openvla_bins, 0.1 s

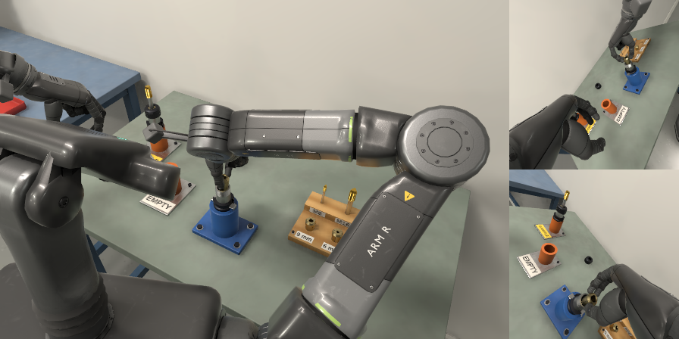R -67 16 755, -1 73 68, 13 -68 73, 18, tips 14 31 124, 23 62 125, 6 64 125, -10 43 56, -22 42 51. L -346 -71 739, -1 73 68, -84 36 -40, 32, tips 15 -23 125, 24 -71 126, 6 -70 125, -10 -40 66, -21 -39 59. Camera 710, 2 -73 -69

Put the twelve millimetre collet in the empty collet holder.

128 130 130 128 128 128 7 128 128 128 128 128 128 128 128 128 128 128 128 128 128 128 128 128 128 128 128 128 86 128 128 128 128 128 128 128 128 128 128 128 128 128 128 128
